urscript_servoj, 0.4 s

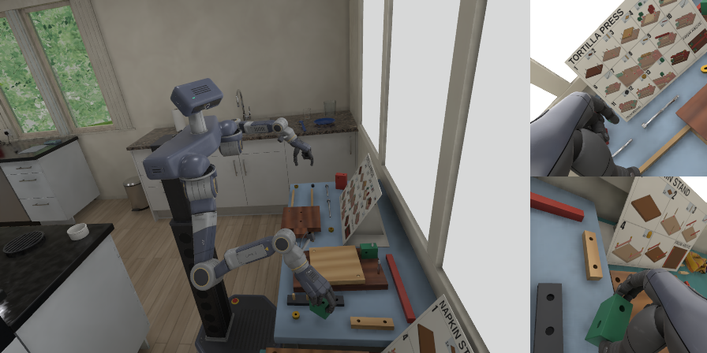R joints 76 32 -70 102 10 -80 36, 475 -392 84, 0 0 -100, 81 -58 0, 57, tips 15 11 124, 24 82 125, 6 82 125, -10 42 56, -22 41 51. L joints 97 90 -85 115 86 -58 10, 413 357 244, 0 0 -100, -98 17 0, 43, tips 15 -7 125, 15 -87 125, 6 -43 74, -10 -40 66, -22 -39 59. Torso joints 660. Base. Camera 502 -1082 887, -19 88 -43, 98 15 -13
servoj([1.3325, 0.5554, -1.2238, 1.7736, 0.1703, -1.4036, 0.6352]) # right
rq_move(105) # right
set_thumb([0.015, 0.011, 0.124]) # right
set_index([0.024, 0.082, 0.125]) # right
set_middle([0.006, 0.082, 0.125]) # right
set_ring([-0.010, 0.042, 0.056]) # right
set_little([-0.022, 0.041, 0.051]) # right
servoj([1.6889, 1.5661, -1.4807, 2.0097, 1.5002, -1.0123, 0.1725]) # left
rq_move(140) # left
set_thumb([0.015, -0.007, 0.125]) # left
set_index([0.015, -0.087, 0.125]) # left
set_middle([0.006, -0.043, 0.074]) # left
set_ring([-0.010, -0.040, 0.066]) # left
set_little([-0.022, -0.039, 0.059]) # left
set_torso([0.660])
set_base([0.000, 0.000, 0.0000])

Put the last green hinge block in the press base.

servoj([1.0573, 0.7334, -1.1548, 1.6615, 0.3296, -1.3879, 0.6365]) # right
rq_move(144) # right
set_thumb([0.016, 0.032, 0.121]) # right
set_index([0.023, 0.071, 0.124]) # right
set_middle([0.006, 0.072, 0.123]) # right
set_ring([-0.011, 0.042, 0.056]) # right
set_little([-0.021, 0.041, 0.052]) # right
set_thumb([0.016, -0.007, 0.125]) # left
set_little([-0.021, -0.039, 0.059]) # left
set_base([0.000, 0.000, -0.0002])
